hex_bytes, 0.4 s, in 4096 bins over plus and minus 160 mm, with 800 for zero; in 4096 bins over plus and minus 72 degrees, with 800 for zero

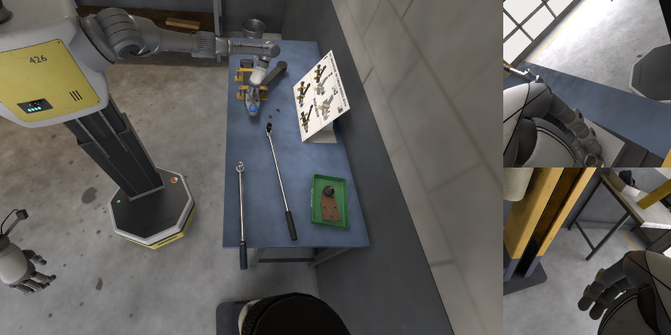R -578 831 88, 0 100 0, 60 0 -80, 43, tips 14 21 134, 25 81 135, 7 80 136, -11 81 131. L 69 931 1007, 0 100 0, 42 0 91, 10, tips 16 -36 134, 26 -63 136, 6 -62 134, -11 -46 60. Base. Camera 1025, 6 87 50, 100 -7 0

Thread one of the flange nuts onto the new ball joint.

8008008008008008009548008008008008008008008008008008008007FB8047F48087FF800E1E80D87A82081979C81F8007E980E800800800800800800
